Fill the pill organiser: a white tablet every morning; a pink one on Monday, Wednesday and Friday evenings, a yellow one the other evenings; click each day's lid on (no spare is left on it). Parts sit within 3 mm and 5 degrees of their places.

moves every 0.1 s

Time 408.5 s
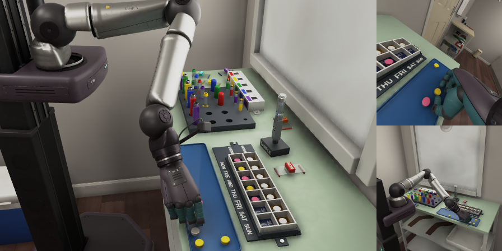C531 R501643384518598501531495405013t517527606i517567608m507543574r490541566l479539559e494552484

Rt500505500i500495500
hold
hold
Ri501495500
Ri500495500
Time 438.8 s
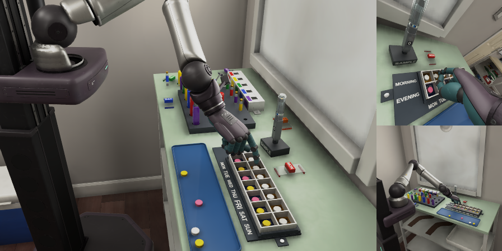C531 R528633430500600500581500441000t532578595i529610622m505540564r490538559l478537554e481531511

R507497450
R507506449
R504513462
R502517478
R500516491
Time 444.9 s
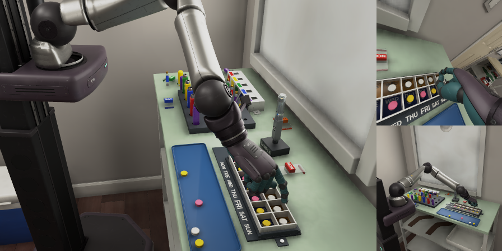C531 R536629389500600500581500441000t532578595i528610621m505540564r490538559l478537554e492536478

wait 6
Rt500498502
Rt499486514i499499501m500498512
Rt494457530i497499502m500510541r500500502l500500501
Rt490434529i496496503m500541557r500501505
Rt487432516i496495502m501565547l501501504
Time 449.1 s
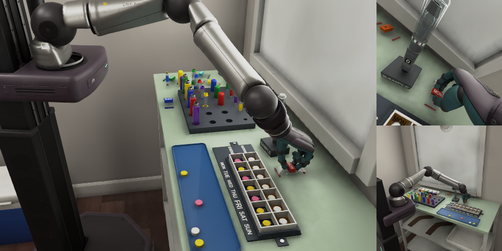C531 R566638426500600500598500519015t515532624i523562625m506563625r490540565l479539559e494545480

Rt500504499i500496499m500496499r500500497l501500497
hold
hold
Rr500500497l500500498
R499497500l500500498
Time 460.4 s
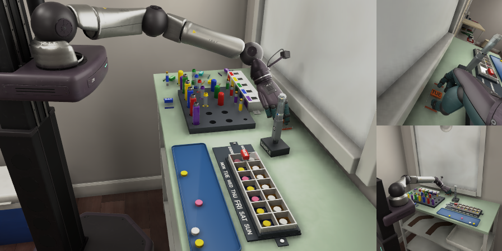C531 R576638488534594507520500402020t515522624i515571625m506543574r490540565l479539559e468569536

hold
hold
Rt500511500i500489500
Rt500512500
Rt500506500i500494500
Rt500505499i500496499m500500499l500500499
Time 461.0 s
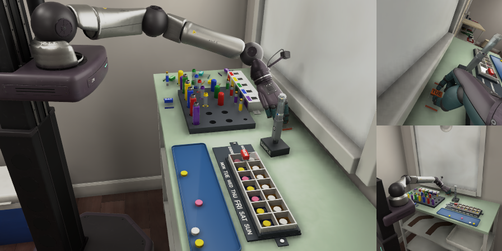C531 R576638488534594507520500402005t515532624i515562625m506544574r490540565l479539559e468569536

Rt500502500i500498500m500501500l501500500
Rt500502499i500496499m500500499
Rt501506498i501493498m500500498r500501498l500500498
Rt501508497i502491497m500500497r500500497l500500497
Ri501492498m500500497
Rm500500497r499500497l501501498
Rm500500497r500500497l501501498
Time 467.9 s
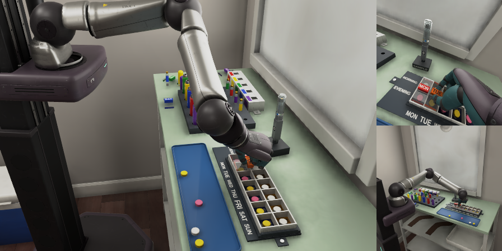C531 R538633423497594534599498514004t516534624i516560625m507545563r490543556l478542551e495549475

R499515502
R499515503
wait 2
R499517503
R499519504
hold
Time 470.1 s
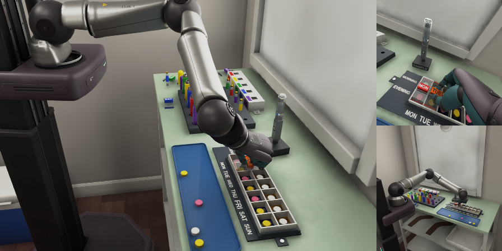C531 R538633422497594534599499514003t518534623i516560625m507545563r490543556l478542551e495550475

R499498500500499500500
R499498499500498499500
R499498498500497499500
R499499497
R499501498
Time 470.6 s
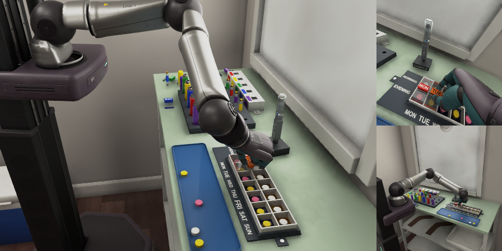C531 R538632422496594533599499516004t516534624i516560625m507545563r490543556l478542551e495550475

R499503499
R499505500500501500500e500505502
R499506500e500506502
Re500505502
R499505499500501500500t500508498
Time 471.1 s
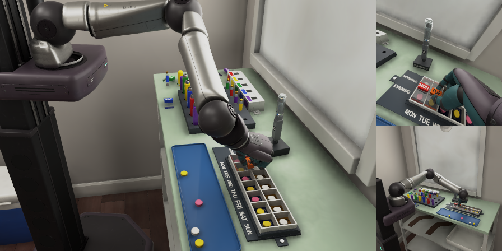C531 R538633422496594533599498516004t517534624i516560625m507545563r490543556l478542551e495551475

hold
hold
R498508500
R498510501500501500500
R498513501
R498514502
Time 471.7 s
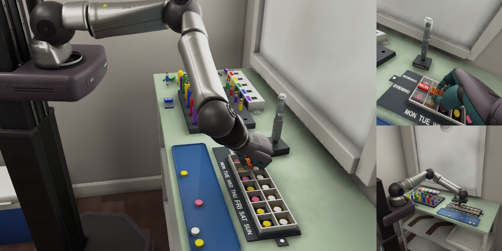C531 R538633422496594533599498515004t518534624i516560625m507545563r490543556l478542551e495551475

hold
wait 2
R499512501501501500500t499503499i501495499
R499509501t500500501i500499500
R499506501t500498500i500502500
R498503501t500496500i500505500
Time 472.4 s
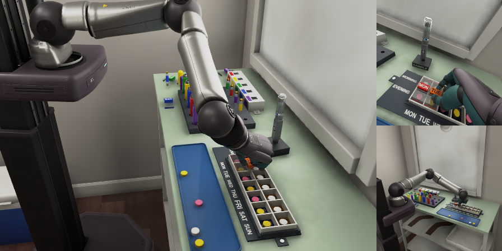C531 R538633422497594534599498515004t518534624i516561625m507545563r490543556l478542551e495550475

R498501501t499489500i499510500m500500502r500499502l500499501
R499497501t498487501i499512501m500497504r500500504l501498505
R498490501t496485501i498513501m500499508r500499504l500499503e500497503
R498483501t496488501i499510501m500498508r500497504l501498506
R498477500t498496500i500501500m500500506r500497504
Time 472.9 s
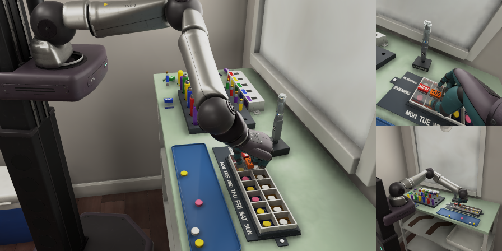C531 R538631422497594534599498514026t515518624i515576625m507543571r490541561l478540556e495549475

R499477500t499502500i500497500m499500504r500499505
R499483500t500504500l500500502
Ri500497500r500500502
Rm500501501r500500501l500500501
R499498500
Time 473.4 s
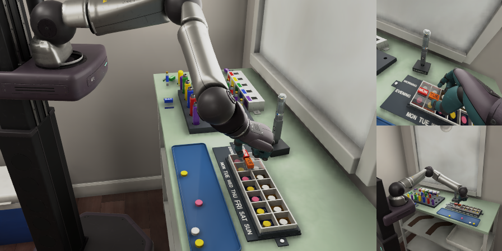C531 R538626422497594534599498514021t515522624i515572625m506543574r490540566l479539559e494545476

hold
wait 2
Rt500497501i501505501m500500504
Rt500487502i502515502m499505523
Rt500475501i504526501m498528544
Rt501472498i505525498m498552545
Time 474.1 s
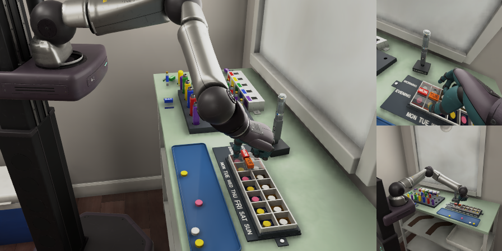C531 R538625422497594534599498514055t515504626i518592627m505556608r490540566l479539559e494545476

Rt501478497i506519497m501551528
Rt500488497i505509497m502538508
Rm502519500
hold
hold
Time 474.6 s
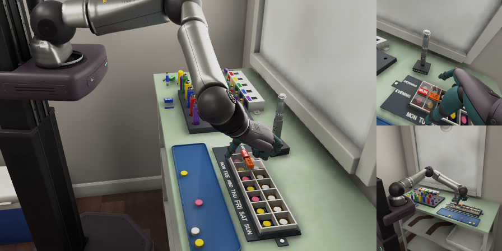C531 R538625422497594534599498514096t515488623i523602626m506606625r490540566l479539559e494545476

R499487502t500514501i501493500m500489500
R498474508t500517501i501491499m500487500e498488511
R496464524t500515501i500491500m500488500e494477530
R494463543t500512500i500491499m500488500e490474546
R492472561499501500500t500514500i500488500m500488500e485474560
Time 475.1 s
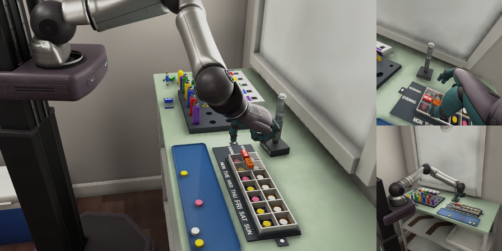C531 R537616430497594534599498514067t515507624i524589625m506589625r490540566l479539559e493540483

R491483571498502500500t500514500i500489500m500488500e479477571
R490492576497505500500i500488500m500488500e472481577
R489497578496507500500t500502500i500495500m500495500e464484582
R488499579495510500500t500502500i500495500m500495500e455485582
R488499579494511500500t500501500i500499500m500499500e447486580
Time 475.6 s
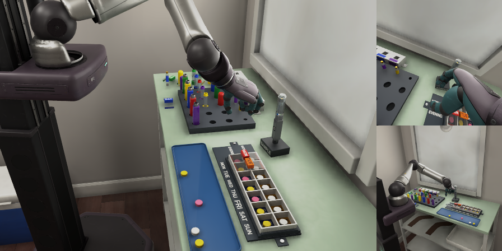C531 R534613459500596529600498506043t515518624i524576625m506576625r490540566l479539559e482532513

R488499579494511500500t500506499i500497499m500497499r500500498l500500498e439488578
R489499579494511501500t500501500i500498500m500499500r499500500l501500500e432490573
R489499578494511501500t500505500i500496500m500497500r500500499l500500499e426492567
R489500578494512501500t500501500i500500501m500500501r500500501l500500501e422492558
R489499578494512500500t500498500r500500501l500500501e421491548
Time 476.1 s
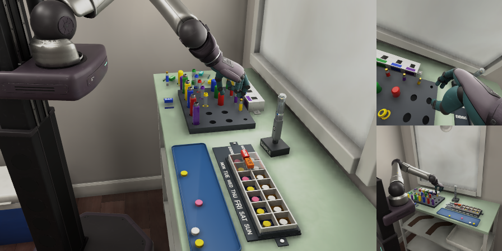C531 R531613490503598521600499490036t515523624i524573626m506574625r490540565l478539559e457528541

R489499579494511501500i500501500e422490539
R489499579493511501500
R489499579493511501500
R490498579493511501500e440492515
R491498579494511501500m500499500e443510518
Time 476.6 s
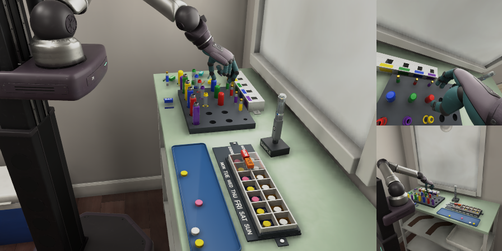C531 R527613520502599512597501476040t515519624i524574625m506575626r490540566l479539560e429523552

R492498580494512501500e445535522
R491498579494512501500e449554523
R490499579494512501500e456563520
R490500577494512502500e469560514
R490505576495511502500e482555509
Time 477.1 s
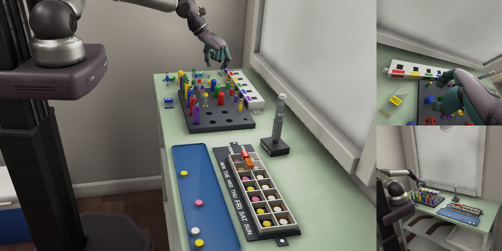C531 R524613551501600503592500462039t515519624i524574625m506574626r490540566l479539560e411540560

R491513572496510502500
R492531560497507501500
R493547545
R496555527
R497552513e507535499
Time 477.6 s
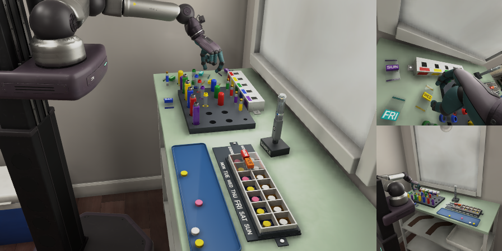C531 R522627571500600499589500455039t515519624i524574625m506574626r490540566l479539560e410557561

R499537504
R499521500
hold
R499503499
hold
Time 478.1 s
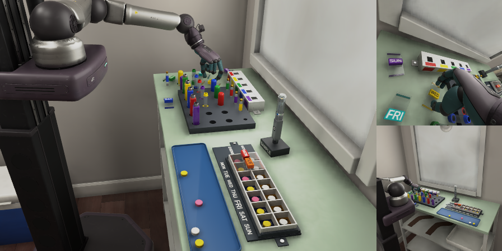C531 R522635572500600500589500455039t515519624i524574625m506574626r490540566l479539560e411564561

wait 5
R499499498
hold
hold
hold
R499505498500502500500t500506500i500494500m500494500
R499510497500503500500t500512500i500488500m500488500
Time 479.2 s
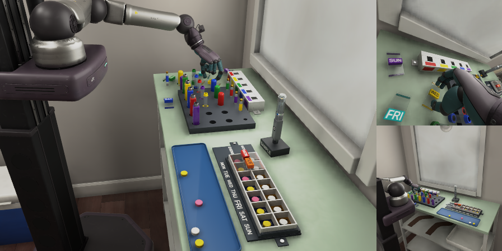C531 R521635571500600500589500454034t515522624i524571626m506571626r490540566l479539560e411564561

R500512497i500488500m500487500
R500509498t500510500i500494500m500494500
Rt500503500i500496500m500496500
Rt500503500
R499500499t500501499i500498499m500497499
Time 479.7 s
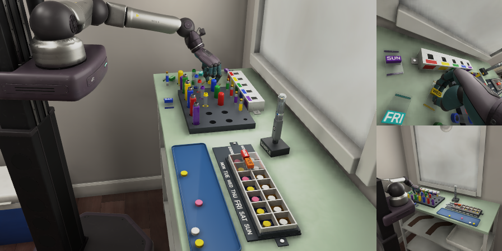C531 R522638571500600500588500453014t515532624i524561626m506561626r490540566l479539560e412566561

Rt501506498i499497499m500496498r500501498l500500498
Rr500500497l501500497
Rt501507498i499497499
Rr500500497l501501497
R499497499t500506499r500500497
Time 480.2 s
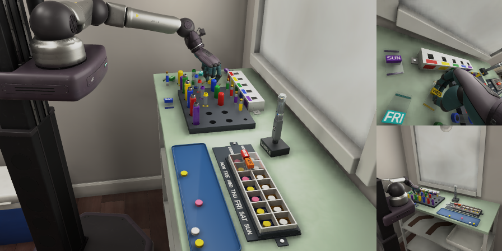C531 R522638571500600500588500453012t515533624i523560625m506560625r490540562l479540556e412566561

R499487499l500500498
R499473499r500500497l500500498
R499455498e496477502
R500442493
R502443478500499499500t500506498r500501499l500501499
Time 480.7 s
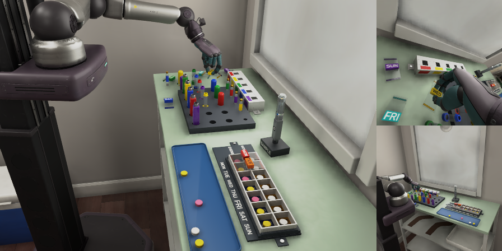C531 R522625570500600500588500453013t515532624i523560625m506560625r490540559l479540554e411560561

R504451460501497499500e494465500
R505469442501495498500e496467499
R506483432502492498500r500501499l500501499e500467498
R506493426502491497500e508463496
R507497424502491497500
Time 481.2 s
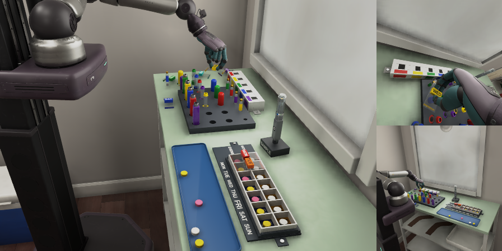C531 R524615548502600503592499461012t515533624i523560625m506560625r490542558l478541552e410546561

R507499423502491497500
R507499423501491497500e541439480
R507500423501491497500e548441475
R506500424501491497500e547462478
R506500424501491498500e546487484
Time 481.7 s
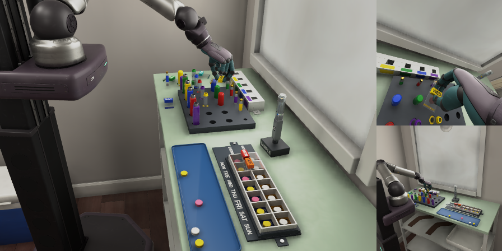C531 R527615519505600506596497472012t515533624i523560625m506560625r490542558l478542552e425524554

R507499424502490497500e545509491
R508498424502490497500e550520491
R508497424502490496500e556523485
R508497424502490496500e561523479
R508498424503490497500e566520470
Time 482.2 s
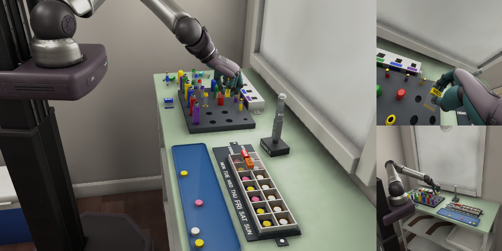C531 R530615491507599510599495484012t515533624i523560625m506560625r490542558l478542552e444529549

R508498423503490497500e569519462
R508499423503490497500
R507499423503490497500
R507499424503490498500
R507499423503490498500e560512430
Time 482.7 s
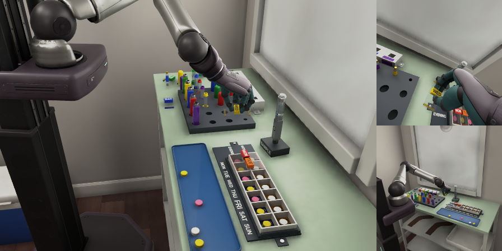C531 R534615462508599515600492497012t515533624i523560625m506560625r490542558l478542552e471535530

R507499423503490498500e554513426
R507499423503491498500e547514424
R506499424504491498500e540513421
R506500424504491499500e533513419
R506501424503492499500e527516417
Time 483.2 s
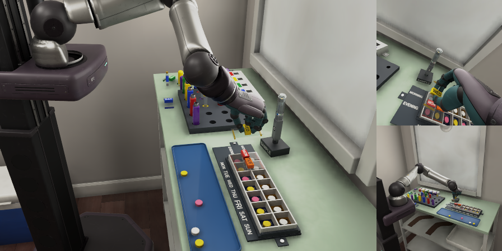C531 R537615433508598520599490509012t515533624i523560625m506560625r490542558l478542552e489540501

R506513430502494499500e520521423
R505526439e514527433
R503536458e508527453
R501538475e504525471
R500529490e502518486
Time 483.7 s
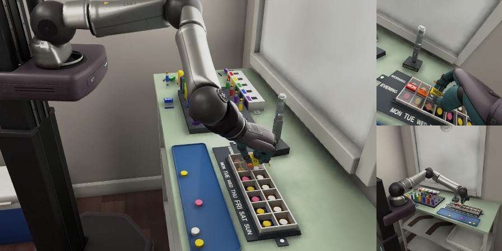C531 R539626414507597522599490513012t515533624i523560625m506560625r490542558l478542552e494549477

R499517496
R500507499
hold
R499501500
hold
hold
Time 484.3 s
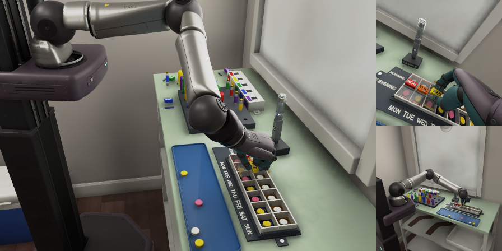C531 R539629413508597522599489513012t515533624i523560625m506560625r490542558l478542552e495552476

hold
hold
R499499501t499506499i500498500r499501499
hold
hold
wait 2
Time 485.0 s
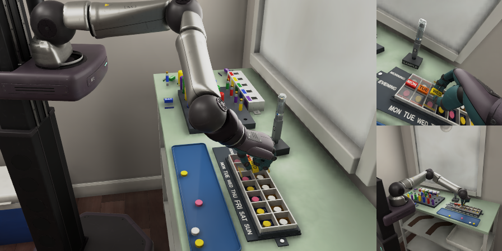C531 R539629414508597522599489513013t514533624i523560626m506560625r489542557l478542552e495551476

R499503500
R499506500500499500500
R497507500
R496505499500499502500
R497503500499500505500
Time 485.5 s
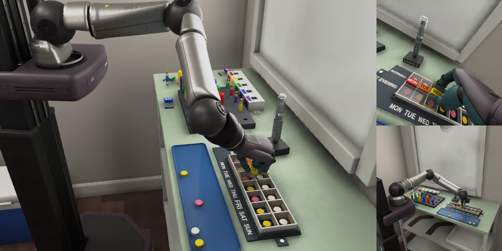C531 R539631414507597522599490514012t514533624i524561626m506561625r489542557l478542552e495552476

R500502500498500509500
R502502498498500509500
R502502497497500506500
R501503500488500501500e499508521
R500504504480501497500
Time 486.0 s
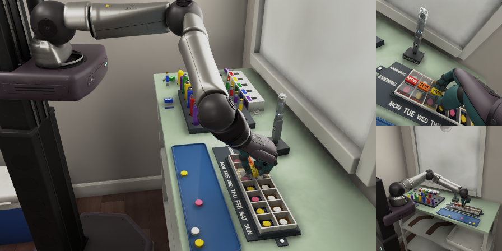C531 R539632413499599515599499514012t514534624i524561626m506561625r489542557l478542552e495553477

R499505507480500497500
R498506507
R499507503t501504499i500496499r500500501
R499510502
R499512501499500500500
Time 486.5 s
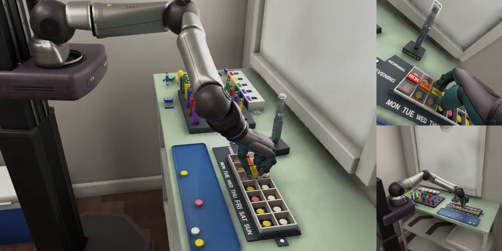C531 R539633414502600500599498514012t514533624i524560626m506560625r490542558l478542552e494555488

R499514501
hold
hold
hold
hold
R498513501
hold
hold
hold
hold
R498514501
hold
hold
hold
hold
R498514502
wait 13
R498511502r500500499
R498509502t500502500i500499500m500499500r500500499
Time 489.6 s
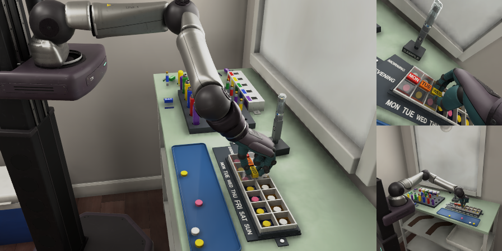C531 R539633414502600499599499514012t514533624i524560626m506561625r490542558l478542552e494555488

R498506502t500499500i500501500m500501500r500500501
R498504502t500497500i500503500m500503500r500500501e497429465
R498501502t500494500i500506500m500505500e479371415
R499497502t501484501i501516500m500514500r500499503l501498502e449342361
R500485502t501480501i500517500m500515500r500498503l500499503e409356321
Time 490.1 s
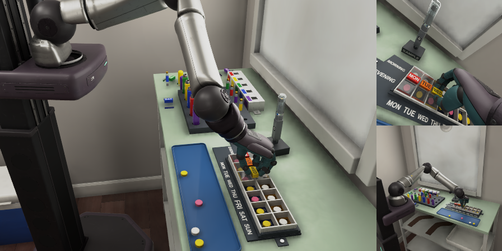C531 R539634414501600501599498511015t514534622i524564624m506566624r490542559l478541552e491531474

R502471503t502476502i500517501m500515501r500499503l501498505e376398302
R506449505t502475502i499514501m500511501r500500502l500499504e373427333
R509427508t501478502m501507503r500500502l501499504e390438389
R511408515t500501501m502504503r500499504e408440443
R510394520t500514500i501495501m501497501r500499502e429437493
